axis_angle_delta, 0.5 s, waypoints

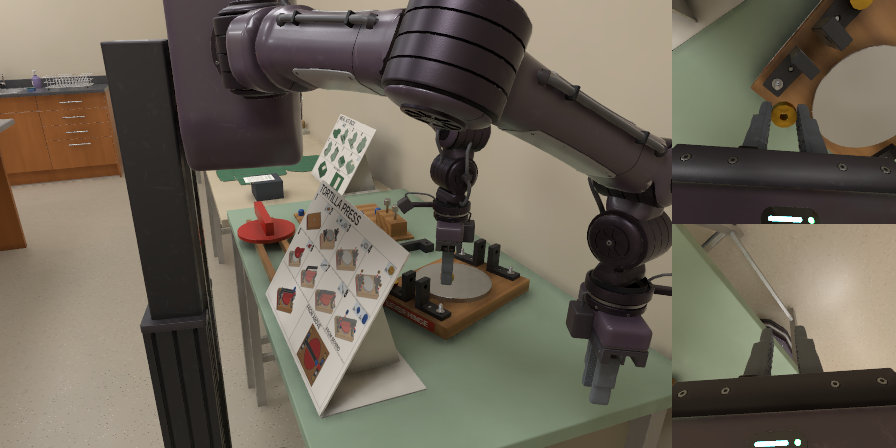R 463 -422 968, -1 0 -100, -34 -94 0, 22. L 410 -51 944, 0 0 -100, 39 92 0, 26. Base. Camera 64 -868 1396, 14 92 -37, 99 -16 -2

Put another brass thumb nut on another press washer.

right position: 0.0 0.1 0.0; rotation: -0.79 -0.39 -0.47 0.2
left position: -0.5 -1.1 -3.0; rotation: -0.84 -0.49 0.23 0.3; gripper: 0.0
base: 0.0 0.0 0.0
